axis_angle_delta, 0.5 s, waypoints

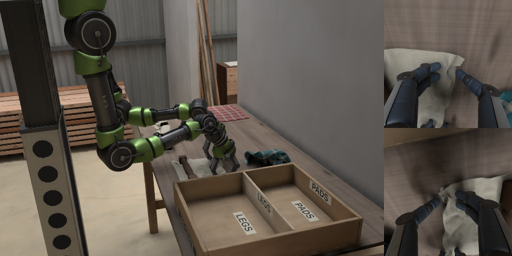R 512 -120 20, 1 -1 -100, -100 9 -1, 28, tips 0 -23 145, 12 22 147, -12 22 147. L 539 62 20, 0 1 -100, 100 -7 -1, 28, tips 0 23 145, 12 -21 147, -12 -21 147. Base. Camera 96 -1283 685, 23 91 -35, 96 -26 -4

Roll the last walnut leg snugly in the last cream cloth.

right position: 0.6 -0.1 0.0; gripper: 3.0; thumb: 0.0 0.0 0.0; index: 0.0 0.2 0.0; middle: 0.0 0.1 0.0
left position: 0.5 0.0 0.0; gripper: 3.0; thumb: 0.0 0.1 0.0; index: 0.0 -0.1 0.0; middle: 0.0 -0.1 0.0
base: 0.0 0.0 0.0
